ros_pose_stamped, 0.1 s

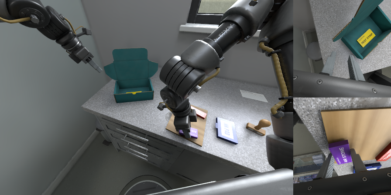R 309 -216 31, -20 -39 -90, 89 -45 0, 40. L 623 171 183, 22 -35 -91, -81 -58 2, 30. Base. Head -8 44. Camera 132 -11 423, 71 -10 -70, -14 -99 0
right_pose: {position: {x: 0.3091, y: -0.2158, z: 0.0306}, orientation: {x: 0.831, y: 0.509, z: -0.191, w: 0.119}}
right_gripper: {position: 0.0399}
left_pose: {position: {x: 0.6228, y: 0.1714, z: 0.1833}, orientation: {x: 0.870, y: -0.446, z: 0.184, w: 0.108}}
left_gripper: {position: 0.0304}
base: {forward: 0.0000, left: 0.0000, turn_left: 0.000}
head: {pan: -0.141, tilt: 0.770}

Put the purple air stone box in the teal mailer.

right_pose: {position: {x: 0.3116, y: -0.2142, z: 0.0715}, orientation: {x: 0.837, y: 0.498, z: -0.193, w: 0.116}}
right_gripper: {position: 0.0377}
left_pose: {position: {x: 0.6222, y: 0.1713, z: 0.1836}, orientation: {x: 0.870, y: -0.446, z: 0.184, w: 0.108}}
